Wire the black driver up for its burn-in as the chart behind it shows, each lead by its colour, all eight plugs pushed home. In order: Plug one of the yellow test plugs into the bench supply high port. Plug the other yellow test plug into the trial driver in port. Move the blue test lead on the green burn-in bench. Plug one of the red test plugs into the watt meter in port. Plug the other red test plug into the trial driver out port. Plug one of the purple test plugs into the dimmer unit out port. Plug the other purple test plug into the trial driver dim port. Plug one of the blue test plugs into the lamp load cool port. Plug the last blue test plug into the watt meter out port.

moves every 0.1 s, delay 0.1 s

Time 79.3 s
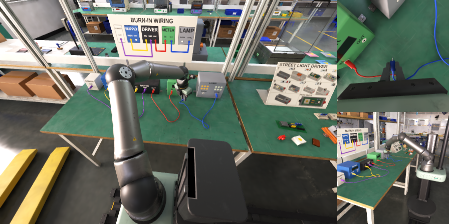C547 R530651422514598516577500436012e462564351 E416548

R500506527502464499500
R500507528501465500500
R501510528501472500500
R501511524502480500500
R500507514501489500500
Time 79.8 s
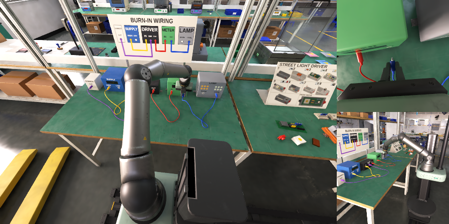C547 R530656436503597524599500488012e476568355 E416548

hold
hold
hold
hold
R499501504499500500500
R499501508497500500500
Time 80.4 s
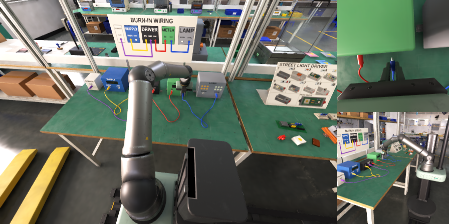C547 R530656438502597524600500491012e477569356 E416548

R500501509
R501501507
R501500507
R501500508
R501500508
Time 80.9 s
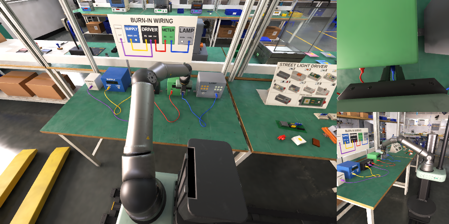C547 R530657442503598521600499490012e479574359 E416548

R500500509501500501500
R500500510
R500501511
R499500508
R499500509
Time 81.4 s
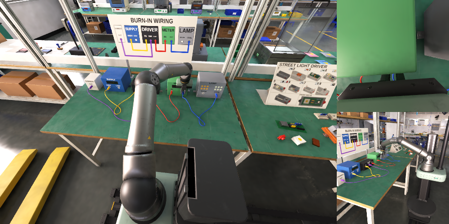C547 R530657444502598520600500490012e481576360 E416548

R499500507
R499500504
R499500502
R498500500e494499500
Re495500500
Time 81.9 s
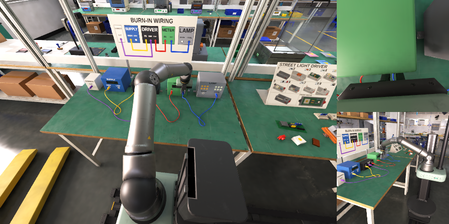C547 R530657444502598521600500490012e479575360 E416548

hold
hold
R498500500500500500513
hold
hold
